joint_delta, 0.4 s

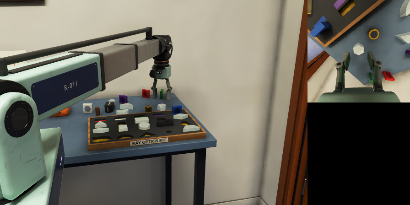R joints -56 90 198 198 0 -90 -1, 528 710 64, 0 0 -100, -84 54 0, 49. Torso joints 628. Base. Camera 235 -493 462, 20 92 -33, 98 -21 -2

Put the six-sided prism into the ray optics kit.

R500485500500500515501500 B500500500
